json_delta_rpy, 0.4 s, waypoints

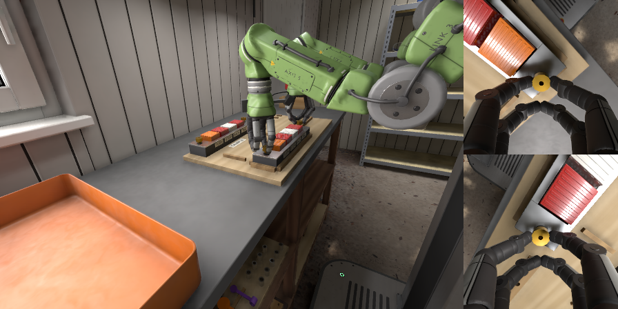R 395 -160 930, 0 0 -100, 82 58 0, 18, tips 18 -17 147, 18 17 146, -18 5 143, -18 -6 142. L 402 157 929, -1 0 -100, -66 75 1, 18, tips 19 17 147, 18 -17 146, -18 -6 142, -18 6 142. Base. Camera 156 652 1152, 52 -75 -40, -83 -55 -6

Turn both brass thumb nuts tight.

{"right": {"position": {"x": -13.1, "y": -3.5, "z": 0.0}, "rotation": {"roll": -0.1, "pitch": 0.0, "yaw": -46.7}, "grip": 0.03, "thumb": {"thumb_x": 0.2, "thumb_y": 14.7, "thumb_z": -6.4}, "index": {"index_x": 0.0, "index_y": -22.0, "index_z": -9.5}, "middle": {"middle_x": 0.0, "middle_y": -7.1, "middle_z": -4.0}, "ring": {"ring_x": 0.0, "ring_y": 8.7, "ring_z": -4.4}}, "left": {"position": {"x": 4.6, "y": -13.0, "z": 0.0}, "rotation": {"roll": 0.0, "pitch": -0.3, "yaw": -46.2}, "grip": 0.03, "thumb": {"thumb_x": -0.2, "thumb_y": -16.1, "thumb_z": -6.8}, "index": {"index_x": 0.0, "index_y": 20.8, "index_z": -8.9}, "middle": {"middle_x": 0.0, "middle_y": 8.4, "middle_z": -4.3}, "ring": {"ring_x": 0.0, "ring_y": -8.6, "ring_z": -4.4}}, "base": {"forward": 0.0, "left": 0.1, "turn_left": 0.0}}
